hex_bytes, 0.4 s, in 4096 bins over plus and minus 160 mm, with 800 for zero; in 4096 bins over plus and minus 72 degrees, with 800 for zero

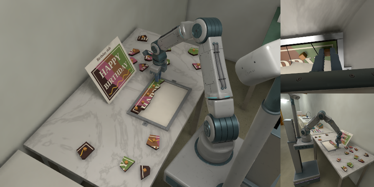R 93 1091 1132, 0 100 0, 51 0 86, 12. Base. Camera 1124, 0 73 68, 100 0 0

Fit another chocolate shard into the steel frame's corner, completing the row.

800801807800800800D32800800800
